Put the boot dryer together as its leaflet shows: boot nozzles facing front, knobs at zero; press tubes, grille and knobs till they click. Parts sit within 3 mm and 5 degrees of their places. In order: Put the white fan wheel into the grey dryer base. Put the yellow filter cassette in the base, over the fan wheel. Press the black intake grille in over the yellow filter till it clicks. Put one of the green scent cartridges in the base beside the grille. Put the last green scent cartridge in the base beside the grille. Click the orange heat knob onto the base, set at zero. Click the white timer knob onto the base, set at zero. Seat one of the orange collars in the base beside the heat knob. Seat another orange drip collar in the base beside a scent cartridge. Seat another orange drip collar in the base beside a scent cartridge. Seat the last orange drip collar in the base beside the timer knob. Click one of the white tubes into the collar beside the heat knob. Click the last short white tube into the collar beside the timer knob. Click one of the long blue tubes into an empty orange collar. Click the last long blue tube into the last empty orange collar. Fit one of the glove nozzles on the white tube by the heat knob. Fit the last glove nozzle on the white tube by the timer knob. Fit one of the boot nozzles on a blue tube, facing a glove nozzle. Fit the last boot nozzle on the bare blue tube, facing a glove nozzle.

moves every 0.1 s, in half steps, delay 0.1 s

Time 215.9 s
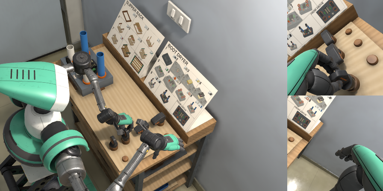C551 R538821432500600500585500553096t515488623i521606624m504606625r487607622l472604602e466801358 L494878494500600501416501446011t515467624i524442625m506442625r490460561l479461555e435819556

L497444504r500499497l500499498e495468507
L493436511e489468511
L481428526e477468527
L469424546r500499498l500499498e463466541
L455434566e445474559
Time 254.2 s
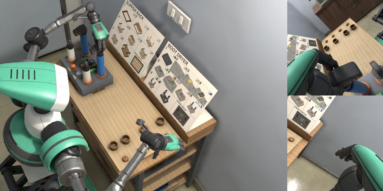C551 R538821432500600500585500553096t515488623i521606624m504606625r487607622l472604602e466801358 L453827597499600501447498585032t515479624i524432625m506432625r490457556l478458551e374808588

L500522500
L500522500
L498518500
L498512500
hold
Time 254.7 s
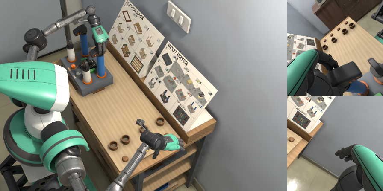C551 R538821432500600500585500553096t515488623i521606624m504606625r487607622l472604602e466801358 L453833597499600501448499585032t515479624i524432625m506432625r490457556l478458551e372810588

L500502498
hold
L500502500
Lt502477494i498511497m500511496
L500504500t501492499i499504499m500504499
Lt500501500i500499500m500499500
Lt500501500
Lt500501500i500498500m500498500
Lt500502500i500498500m500498500
L500498500t500505500i500493500m500493500r500501501l500501501
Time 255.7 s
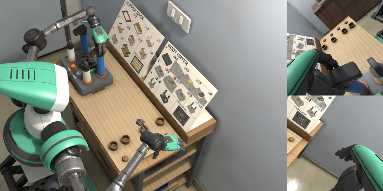C551 R538821432500600500585500553096t515488623i521606624m504606625r487607622l472604602e466801358 L453834597499600501447499585036t514482624i524431625m506431625r490457556l478458551e372811588

L500484500t501509500i500488500m500488500r501503503l500500503
L500470500i500488500m500488500r500502506l500501504
L500452500t501504500r500501504l501503504
L496436500500496500500r500500503l501502505e508472497
L486426500500484500500r500500502
